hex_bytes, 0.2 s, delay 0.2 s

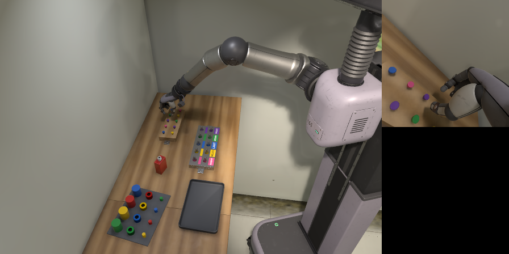R -152 819 1036, -4 100 1, -95 -4 32, 14, tips 13 21 104, 13 58 105, 6 36 62, -8 34 55. Base. Camera 889, -4 66 75, 100 6 0

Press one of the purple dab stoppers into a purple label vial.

8457FE8A4800800800D768008217F98017DA7F3800800800800800800800800800
